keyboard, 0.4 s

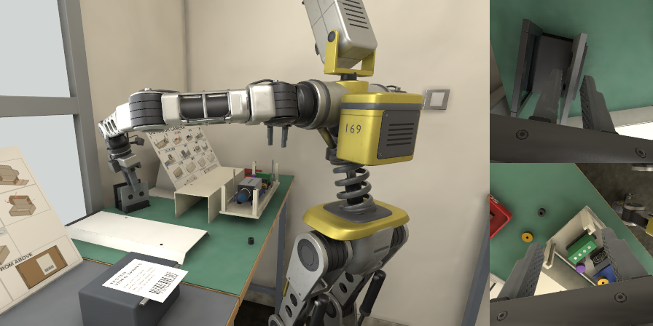R 137 165 1067, 0 100 -1, 67 -1 -74, 64. L -375 285 835, 16 96 21, 78 0 -62, 22. Base. Camera 368, 0 23 97, 100 -2 0

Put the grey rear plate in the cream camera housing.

L> a1 x22
